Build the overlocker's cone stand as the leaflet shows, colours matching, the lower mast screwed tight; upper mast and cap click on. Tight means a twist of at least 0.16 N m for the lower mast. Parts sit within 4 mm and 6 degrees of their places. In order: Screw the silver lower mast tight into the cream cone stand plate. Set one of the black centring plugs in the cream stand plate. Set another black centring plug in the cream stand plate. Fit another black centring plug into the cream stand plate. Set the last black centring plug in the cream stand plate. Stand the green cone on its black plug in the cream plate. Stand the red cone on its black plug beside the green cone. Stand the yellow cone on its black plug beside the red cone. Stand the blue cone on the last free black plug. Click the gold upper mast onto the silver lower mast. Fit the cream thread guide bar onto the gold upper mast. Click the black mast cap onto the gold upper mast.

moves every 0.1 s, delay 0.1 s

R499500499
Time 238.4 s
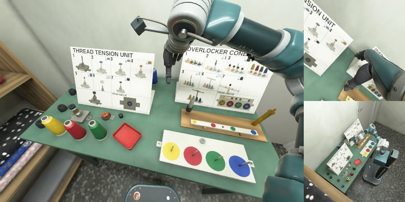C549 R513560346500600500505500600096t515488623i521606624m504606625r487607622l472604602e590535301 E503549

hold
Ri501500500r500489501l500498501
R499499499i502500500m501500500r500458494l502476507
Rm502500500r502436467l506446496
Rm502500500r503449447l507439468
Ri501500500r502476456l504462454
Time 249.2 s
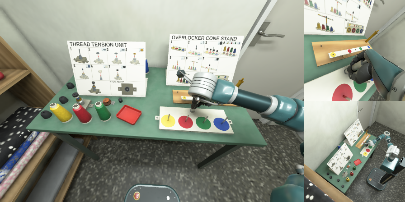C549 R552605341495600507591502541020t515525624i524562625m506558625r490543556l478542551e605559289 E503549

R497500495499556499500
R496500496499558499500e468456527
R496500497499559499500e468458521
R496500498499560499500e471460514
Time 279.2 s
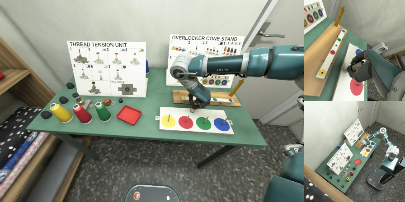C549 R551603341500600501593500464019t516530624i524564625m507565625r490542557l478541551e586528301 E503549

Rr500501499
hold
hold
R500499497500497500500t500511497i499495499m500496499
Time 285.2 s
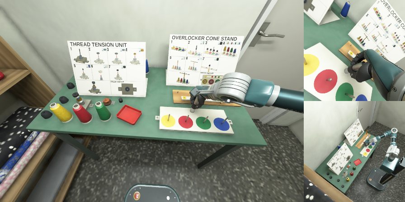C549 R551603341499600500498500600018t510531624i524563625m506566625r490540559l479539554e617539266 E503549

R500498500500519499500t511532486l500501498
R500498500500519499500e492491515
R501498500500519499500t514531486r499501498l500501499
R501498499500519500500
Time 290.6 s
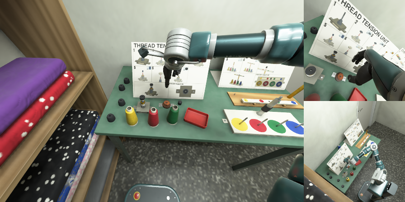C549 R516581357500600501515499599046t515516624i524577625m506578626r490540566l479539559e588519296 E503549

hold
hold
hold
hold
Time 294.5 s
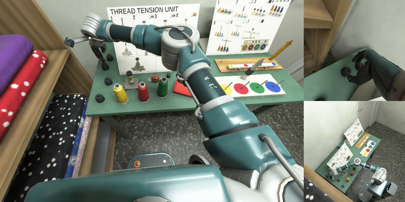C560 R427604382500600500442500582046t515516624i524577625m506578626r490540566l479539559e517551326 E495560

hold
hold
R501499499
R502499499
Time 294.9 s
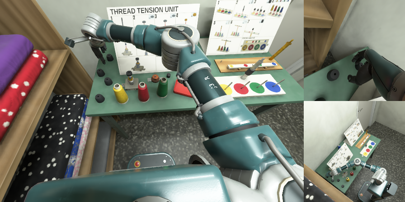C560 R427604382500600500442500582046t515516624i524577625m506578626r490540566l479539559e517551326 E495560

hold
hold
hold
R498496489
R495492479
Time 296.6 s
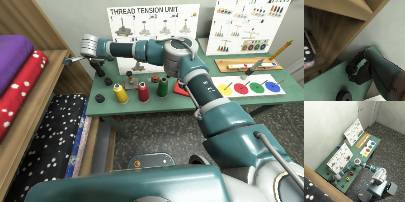C560 R424613368500600501442499582035t515521624i524572625m506572625r490540566l479539559e519558327 E495560

Rt500503500i500495500m500495500
Rt500499500i500498500m501500500
Rt500504499m500499499
Rt501509498i499498499m500497498r500500498l500500498
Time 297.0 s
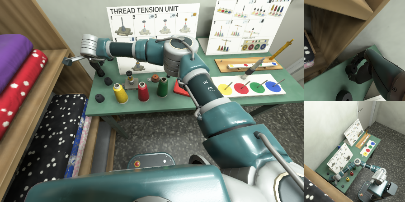C560 R424613368500600501442499582033t515521624i524569626m506569626r490540566l479539559e519558327 E495560

Rt501513498i499496499m500495499r500500497
Rt501511498m500495499l501500497
R500493499500501500500t501511498i500494499m500494499r500500497
R501479499500502500500m500494498r500500497l501501498
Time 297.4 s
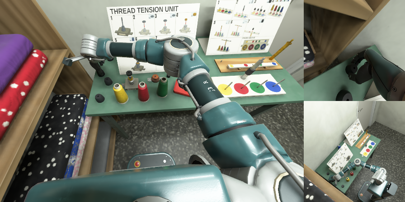C560 R424613368500600501443499582031t515524624i524569625m506569625r490540563l479539557e519558327 E495560

R510467498500504500500l500500498
R524462496500508500500r500500497l500500498
R537465495500511500500
R546472494500513500500r500501497l500501498
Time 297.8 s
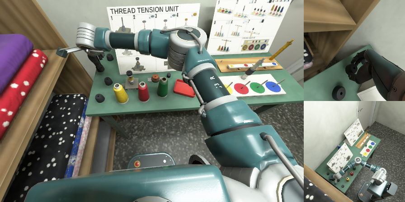C560 R431600367500600501450499587030t515524624i524569625m506569625r490540560l479539554e528549328 E495560

R550479494499514500500
R552483494499514500500
R552486494499515499500r499501498l500501498
R553488493500516499500e540495496
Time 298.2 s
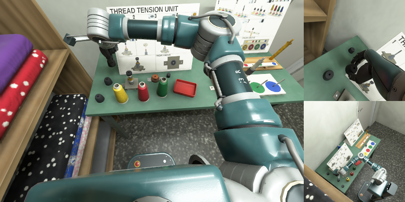C560 R452591365499600501469499595030t515524624i524569625m506569625r490541558l479540552e546543328 E495560

R553489493500517499500
R553491493499517499500r500502499l500501500
R553492493499517499500
R553493493500518500500
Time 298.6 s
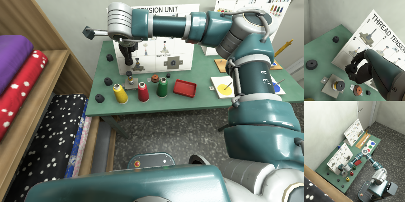C560 R475587363500600501493499600030t515524624i524569625m506569625r490543556l478542551e563541325 E495560

R554493493500519500500
R554494493499519499500
R553495493499519499500
R553495493499520499500
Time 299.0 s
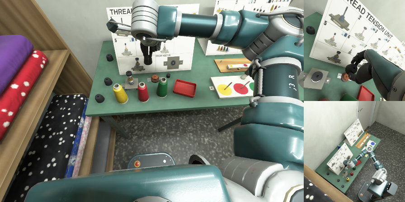C560 R499584360499600501521499598030t515524624i524569625m506569625r490543556l478542551e578540319 E495560

R554495493499520499500
R554496493500520499500
R554496494500521499500
R553496493500521500500e529494475
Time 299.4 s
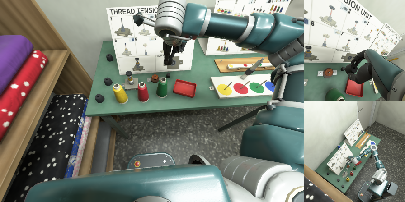C560 R522583358500600501549499587030t515524624i524569625m506569625r490543556l478542551e591541310 E495560

R553497493500520500500e527490473
R553497493499520499500e526489472
R554497493499520499500e523496473
R553497494500520499500e523502473
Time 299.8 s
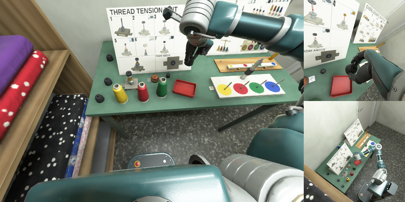C560 R545581356500600500573500569030t515524624i524569625m506569625r490543556l478542551e602537298 E495560

R553498493500520500500
R553497493500520500500
R553498493500520499500
R553498493500520499500
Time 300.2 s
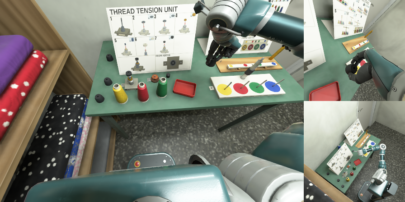C560 R569580353499600501590501544030t515524624i524569625m506569625r490543556l478542551e611540287 E495560

R553499493500519499500
R553499493500518499500
R553499493500518499500
R553500493500518500500
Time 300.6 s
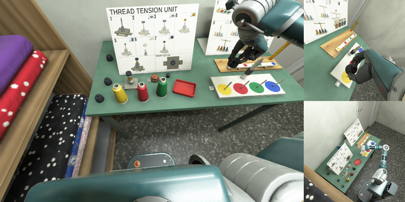C560 R592580351500600501599500517030t515524624i524569625m506569625r490543556l478542551e616544278 E495560

R553501493500517499500
R553501493500517499500
R553501494500516499500
R552502494500515499500e503502491
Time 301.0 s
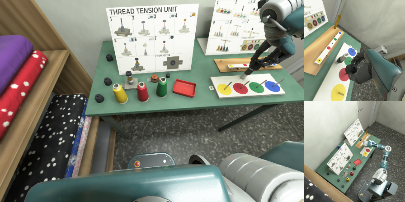C560 R616581348499600500600501491030t515524624i524569625m506569625r490543556l478542551e618546272 E495560

R552504493501514499500e502499494
R552506493501514499500
R552509493501513499500
R550513493500512499500
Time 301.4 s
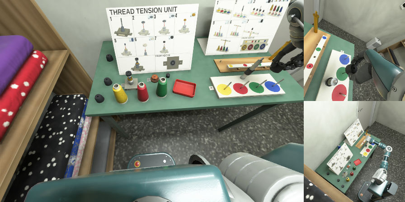C560 R639584346499600501595501470030t515524624i524569625m506569625r490543556l478542551e619547270 E495560

R540516494500510499500
R526519496500506499500
R513516498501503499500
hold
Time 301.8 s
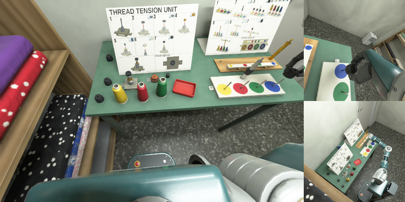C560 R655591344500600500591500458030t515524624i524569625m506569625r490543556l478542551e618548271 E495560

hold
hold
hold
hold
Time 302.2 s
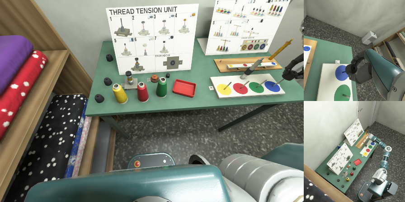C560 R655592344500600501591500458030t515524624i524569625m506569625r490543556l478542551e619548271 E495560

R498500499
hold
hold
R499499499
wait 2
R499503499t502511498i498494499m500495499
R499508499
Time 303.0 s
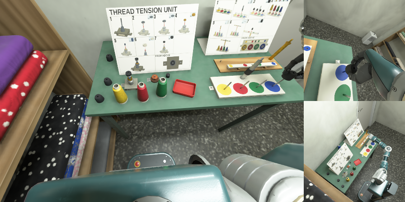C560 R655593344500600501591500458030t515524624i524569625m506569625r490543556l478542551e619548271 E495560

R499512499
R499514499
R499519499
R499524498
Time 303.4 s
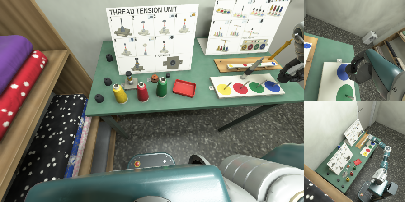C560 R655600345500600501591500458030t516524624i523569626m506569626r490543556l478542551e619549272 E495560

R499523499
R499518499
R499513499
R499510499
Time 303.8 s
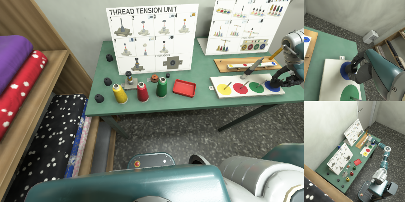C560 R655609345500600501591500458030t516523624i523569626m506569626r490543556l478542551e618551272 E495560

Rt500511498
hold
R499500499
hold
Rt500508499i500496499m500497499
R499499499t500503500i500499500m500499500
R499498499t500499500i500501500m500501500
R499497499t500499500i500502500m500501500
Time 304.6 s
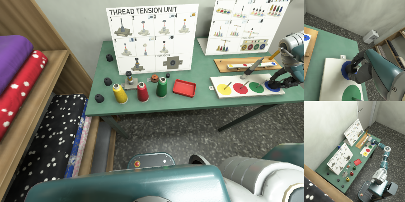C560 R655610345500600501591500458031t516523625i524569626m506569626r490543556l478542551e618551272 E495560

R499494499t500498500i500502500m500502500
R498484499t500498500i500502500m500503500
R498473499t500495500i500506500m500506500r500499501l500499501
R499461499500499500500i500506500m500506500r500499502l500500503
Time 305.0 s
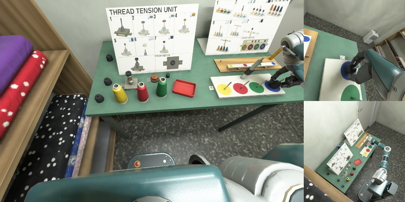C560 R655605345500600501591500458036t516520625i524572626m506572626r490543556l478542551e619550271 E495560

R499452500499497500500t499497500r500498506l500499504
R494448502499493500500r500499504l501498506
R487448506499491500500r500498506e497486504
R480451511498490500500r500499505l500499502e495485511
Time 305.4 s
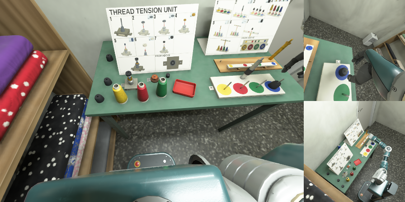C560 R653585345500600500594500465045t515517625i524577626m506577626r490541561l478540556e618546272 E495560

R472454516498489500500l500500502e493485516
R466462520498488500500
R462467522498488499500r500500501
R458473523498488499500
